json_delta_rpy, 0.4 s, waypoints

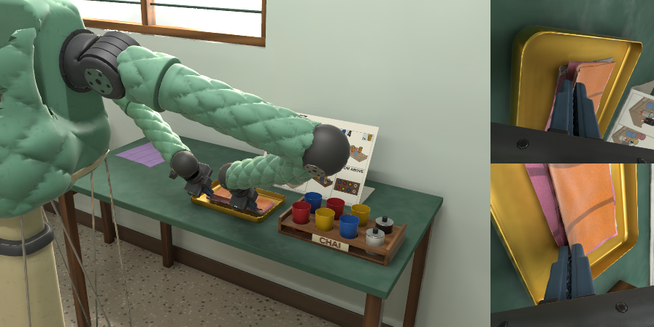R 536 -404 818, 64 -5 -77, 77 -6 64, 2. L 553 -219 818, 64 -6 -77, 76 -6 64, 2. Base. Camera -855 -1087 1626, 82 42 -39, 46 -89 1

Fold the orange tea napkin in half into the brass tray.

{"right": {"position": {"x": 0.2, "y": -0.3, "z": 1.1}, "rotation": {"roll": 0.0, "pitch": -0.4, "yaw": -0.5}, "grip": 0.18}, "left": {"position": {"x": 0.0, "y": 0.0, "z": 1.0}, "grip": 0.18}}
